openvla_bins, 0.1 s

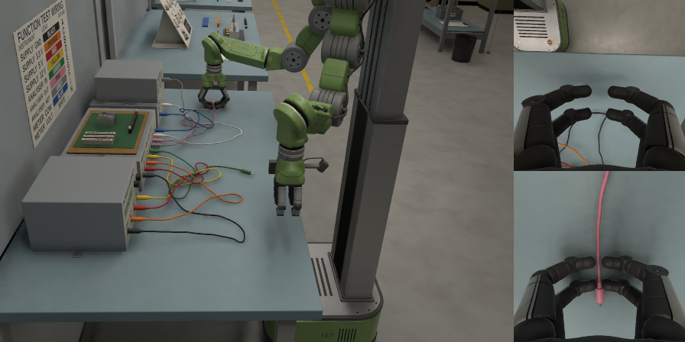R -171 -249 2028, -5 87 49, -98 4 -17, 7, tips 19 -12 130, 18 11 130, -18 11 131, -18 -11 130. L 70 94 1260, -5 87 49, 6 50 -87, 20, tips 18 18 131, 18 -18 130, -18 -19 130, -18 18 131. Base. Camera 781, 5 -87 -49

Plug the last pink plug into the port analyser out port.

128 128 128 128 128 128 0 128 130 128 128 127 128 128 127 128 128 129 128 128 128 128 128 128 128 41 128 128 128 128 128 128 128 128 128 128 128 128 128 128 128
